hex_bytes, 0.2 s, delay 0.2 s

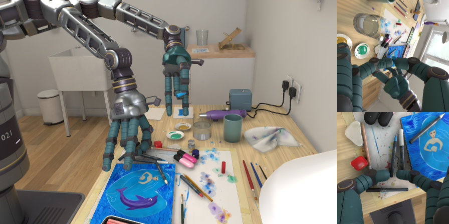R -120 499 820, 18 95 -26, -35 -19 -92, 15, tips 0 -23 207, 37 160 211, 0 20 211, -37 164 207. L 44 330 985, 9 56 -82, 18 -82 -54, 3, tips 0 19 209, 37 -133 230, 0 -12 210, -37 -124 232. Camera 514, -2 38 92, 100 4 0

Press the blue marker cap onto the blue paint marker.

7ED7FD832800800800EDD8008008008008008008008008008008008008027FD7FF800800800FFF800800800800800800800800800800800800
